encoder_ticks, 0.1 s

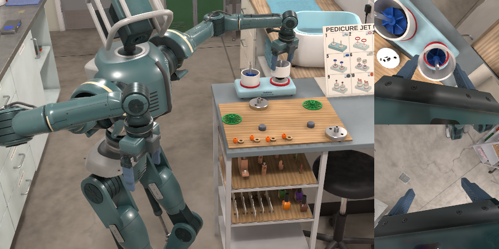R joints 14 111 10 120 -59 100 -148, 299 -376 291, 0 0 -100, 0 100 0, 110. L joints 68 90 -66 68 83 -97 -52, 314 683 129, -13 7 -99, 49 87 0, 78. Torso joints 428. Base. Camera 873 -1181 1040, -41 74 -53, 89 46 -4
2208,3313,2161,3416,1371,3182,364,110,2826,3073,1296,2823,2992,940,1461,78,428,0,0,2048

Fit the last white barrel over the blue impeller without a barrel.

2209,3313,2161,3416,1371,3182,364,110,2804,3074,1280,2824,3007,975,1465,74,428,0,0,2048
